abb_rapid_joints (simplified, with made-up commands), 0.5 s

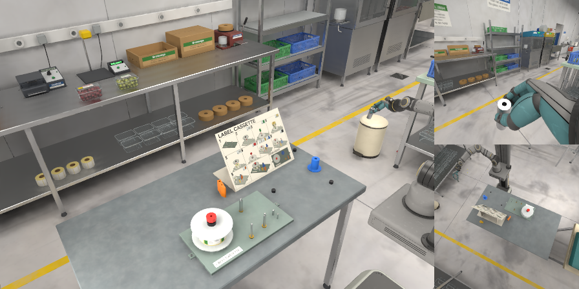R joints -92 -58 -116 78 -29 19 32, 551 -389 206, 63 36 -69, 54 -84 5, 15, tips 12 24 104, 18 51 105, 3 53 105. Torso joints 581. Base. Camera -232 1213 1062, 68 -48 -55, -59 -80 -4
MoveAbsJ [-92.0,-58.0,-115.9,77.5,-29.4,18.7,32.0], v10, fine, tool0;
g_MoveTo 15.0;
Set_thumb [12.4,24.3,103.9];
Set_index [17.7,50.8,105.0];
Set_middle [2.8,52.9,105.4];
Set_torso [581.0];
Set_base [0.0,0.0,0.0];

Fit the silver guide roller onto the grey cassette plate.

MoveAbsJ [-112.0,-34.1,-144.6,98.5,-18.5,-7.0,38.5], v300, fine, tool0;
g_MoveTo 0.6;
Set_thumb [14.0,43.2,98.0];
Set_index [17.0,39.1,100.8];
Set_middle [3.4,44.0,101.4];
Set_base [0.0,0.3,0.0];
